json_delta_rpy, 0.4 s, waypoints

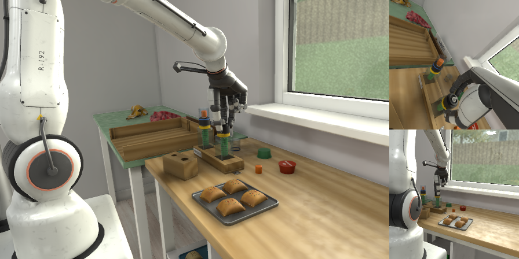R 582 220 972, 1 -1 -100, 78 63 0, 49, tips 22 31 177, 33 101 178, 9 101 178, -14 58 93, -30 55 85. Base. Camera 128 -556 1192, 39 88 -25, 90 -42 -7

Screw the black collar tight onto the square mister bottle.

{"arm": {"position": {"x": 0.7, "y": 0.8, "z": -0.9}, "rotation": {"roll": 0.7, "pitch": 0.4, "yaw": 26.0}, "thumb": {"thumb_x": -0.3, "thumb_y": -0.4, "thumb_z": 0.0}, "index": {"index_x": 0.0, "index_y": -0.1, "index_z": 0.0}, "middle": {"middle_x": 0.0, "middle_y": 0.2, "middle_z": 0.0}, "ring": {"ring_x": 0.0, "ring_y": 0.1, "ring_z": 0.1}, "little": {"little_x": -0.1, "little_y": 0.4, "little_z": -0.3}}, "base": {"forward": -0.2, "left": -0.2, "turn_left": 0.0}}
